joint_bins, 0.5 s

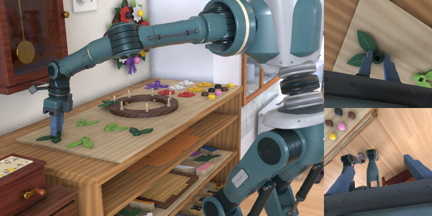R joints -12 133 26 127 -51 72 -135, 329 -255 273, 0 0 -100, 0 -100 0, 110. L joints 76 84 -98 71 -89 60 -152, 394 650 28, 13 12 -98, 65 -76 0, 24. Torso joints 338. Base. Camera -933 1121 492, 80 -54 -28, -57 -82 -4

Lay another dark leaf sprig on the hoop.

128 128 128 128 128 128 128 255 141 142 141 165 109 155 159 0 128 128 128 128
